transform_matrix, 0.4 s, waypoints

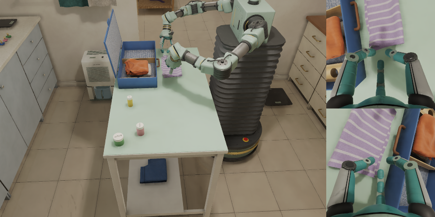R 564 -117 908, 14 62 -78, 99 -14 7, 32, tips 0 -24 147, 21 12 147, -21 12 147. L 533 159 934, 8 -55 -83, -96 -28 9, 26, tips 0 21 147, 18 -11 147, -18 -10 147. Base. Camera 650 1597 1855, -3 -75 -66, -100 5 -1
right matrix: 0.065 0.988 0.139 0.564 0.776 -0.138 0.615 -0.117 0.627 0.068 -0.776 0.908; gripper: 0.032; thumb: 0.000 -0.024 0.147; index: 0.021 0.012 0.147; middle: -0.021 0.012 0.147
left matrix: 0.278 -0.957 0.084 0.533 -0.784 -0.277 -0.555 0.159 0.554 0.088 -0.828 0.934; gripper: 0.026; thumb: 0.000 0.021 0.147; index: 0.018 -0.011 0.147; middle: -0.018 -0.010 0.147
base: 0.000 0.000 0.000

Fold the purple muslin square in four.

right matrix: 0.065 0.988 0.138 0.536 0.776 -0.137 0.616 -0.096 0.628 0.067 -0.776 0.920; gripper: 0.033; thumb: 0.000 -0.025 0.147; index: 0.021 0.013 0.146
left gripper: 0.027; thumb: 0.000 0.022 0.147; index: 0.019 -0.011 0.146; middle: -0.018 -0.010 0.146
